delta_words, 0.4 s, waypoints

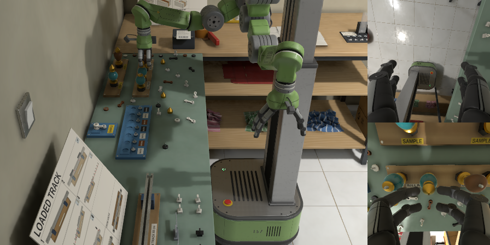R -180 916 1855, 0 100 1, -1 -1 100, 29, tips 18 -23 131, 18 23 131, -18 22 130, -18 -22 130. L 295 807 1162, 0 100 0, -100 0 -7, 126, tips 18 74 147, 18 -74 147, -18 -74 147, -18 74 147. Base. Camera 1016, 0 56 83, 100 1 0

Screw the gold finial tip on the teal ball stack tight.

R down 1 tipaway 0 close 12t500507500i500495500m500496501r500505501 L right 0 B500500500
